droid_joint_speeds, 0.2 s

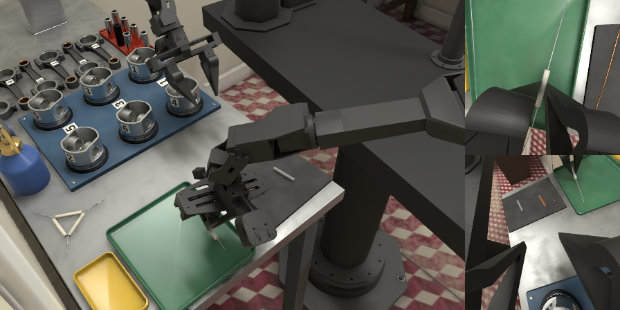R joints 32 24 88 44 55 99, 434 -94 124, -5 65 -76, 100 4 -3, 45. L joints 35 44 61 -1 59 124, 548 129 39, 23 -14 -96, -97 1 -23, 6. Camera 714 523 659, -33 -60 -72, -86 51 -4

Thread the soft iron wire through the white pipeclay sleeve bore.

[0.00, 0.00, 0.00, 0.00, 0.00, 0.00, 0.32, -0.05, 0.07, 0.00, 0.02, -0.12, -0.06, 0.98]
